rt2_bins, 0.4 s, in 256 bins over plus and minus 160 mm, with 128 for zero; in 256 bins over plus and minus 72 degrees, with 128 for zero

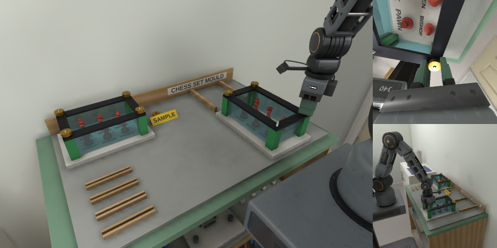R 334 -184 125, 0 0 -100, 41 -91 0, 25. Base. Camera 11 418 495, 70 -41 -58, -52 -85 -1

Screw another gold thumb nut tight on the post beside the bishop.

0 128 128 128 129 128 43 197 128 128 128
